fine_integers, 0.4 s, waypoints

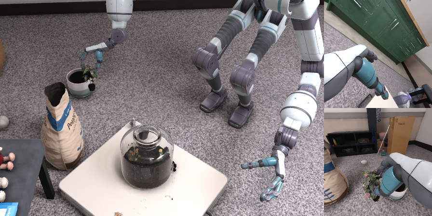R 496 -663 283, 56 11 -82, 34 -93 11, 45, tips 22 24 153, 30 88 154, 6 90 155. L 644 425 361, 82 -51 -27, -50 -86 8, 119, tips 21 14 152, 30 -130 154, 6 -130 154. Camera 1518 578 1526, -58 -41 -70, -61 79 4
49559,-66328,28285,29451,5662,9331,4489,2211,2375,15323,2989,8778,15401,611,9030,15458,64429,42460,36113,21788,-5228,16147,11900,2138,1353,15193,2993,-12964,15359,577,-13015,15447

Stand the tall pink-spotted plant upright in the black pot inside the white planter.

44388,-82461,29012,29419,4672,9336,2994,2155,3007,15229,3035,8654,15345,610,8566,15353,64435,42454,36103,21790,-5226,16148,11900,2135,1348,15195,2993,-12955,15362,577,-13005,15449
